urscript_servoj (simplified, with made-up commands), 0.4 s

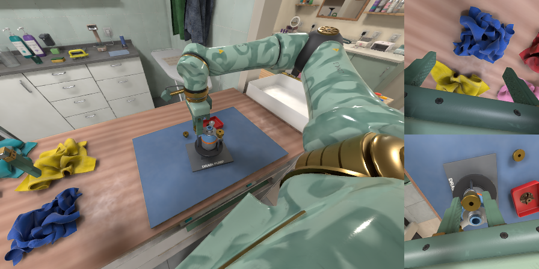R joints 121 59 -110 120 -111 101 -42, 417 -264 182, 0 0 -100, 93 -36 0, 35. L joints 109 41 -95 91 135 -113 87, 525 222 206, 0 0 -100, 0 100 0, 110. Torso joints 323. Base. Head -40 46. Camera 134 -51 511, 54 -44 -72, -64 -77 0
right: servoj([2.1086, 1.0214, -1.9283, 2.0907, -1.9374, 1.7643, -0.7297])
right: rq_move(175)
left: servoj([1.8944, 0.7136, -1.6536, 1.5899, 2.3620, -1.9690, 1.5197])
left: rq_move(0)
set_torso([0.323])
set_base([0.000, 0.000, 0.0000])
set_head([-0.6914, 0.8002])

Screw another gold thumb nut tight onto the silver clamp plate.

right: servoj([2.1898, 1.0016, -2.0216, 2.0934, -1.8854, 1.7040, -1.6112])
left: servoj([1.8986, 0.7142, -1.6535, 1.5910, 2.3658, -1.9717, 1.5218])
set_torso([0.322])
